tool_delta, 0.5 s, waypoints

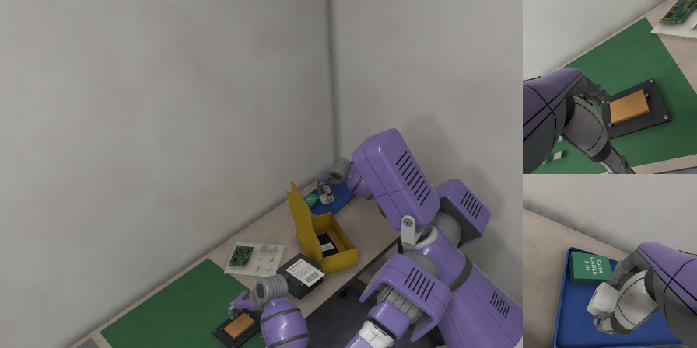R 109 1228 1642, 0 100 0, -40 0 92, 35, tips 16 21 124, 21 70 126, 4 71 125, -13 70 122. L -177 1176 1002, 0 100 0, 82 0 -57, 96, tips 15 12 123, 21 -106 124, 4 -106 125, -13 -107 122. Base. Camera 1291, -7 55 83, 99 13 0

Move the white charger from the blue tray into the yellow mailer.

R546423446500500430485t500523494i500486497m500493498r500497499 L500500500
